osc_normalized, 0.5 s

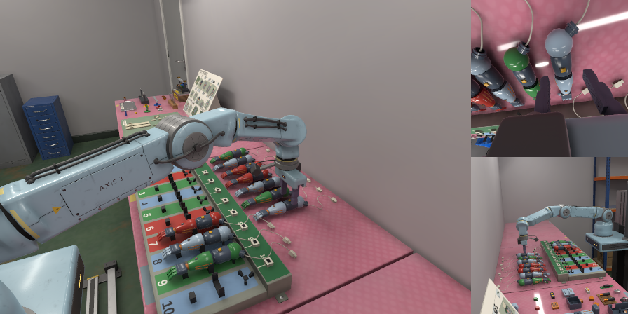R 750 209 29, 0 0 -100, 0 -100 0, 48. Base. Camera 347 -388 492, 34 83 -44, 92 -39 -3

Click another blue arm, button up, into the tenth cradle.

[-0.011, -0.027, -0.196, 0.004, -0.011, 0.001, -0.19, 0.000, 0.000, 0.000]
